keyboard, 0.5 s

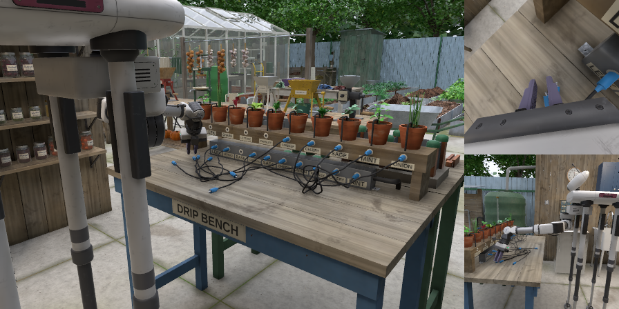R -188 403 1576, -15 86 48, 95 0 30, 20. Base. Camera 438, 0 26 97, 100 1 0

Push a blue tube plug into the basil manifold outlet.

> d5 f16 s16
